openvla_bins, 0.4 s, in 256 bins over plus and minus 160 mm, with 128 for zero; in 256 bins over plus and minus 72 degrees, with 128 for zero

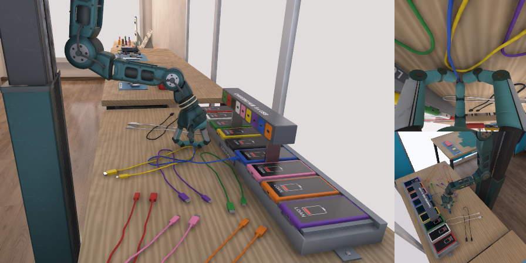R -21 43 1018, -4 75 66, -85 -37 38, 12, tips 0 -16 137, 12 7 135, -12 7 135. Base. Camera 412, 4 -93 -36

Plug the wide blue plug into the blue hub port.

129 101 135 137 131 129 50 128 128 127 128 129 128 128 128 128 128 128 128
